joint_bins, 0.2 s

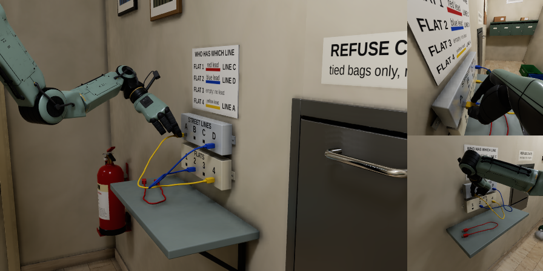R joints -48 28 79 -50 -103 130, 622 324 208, 58 10 -81, 13 -99 -4, 3, tips 19 41 149, 22 70 150, 8 55 75, -13 52 67. Torso joints 806. Camera 428 -977 434, 21 96 -18, 98 -22 0

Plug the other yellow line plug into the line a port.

128 129 125 128 130 130 0 128 128 128 128 128 128 128 128 128 128 128 128 128
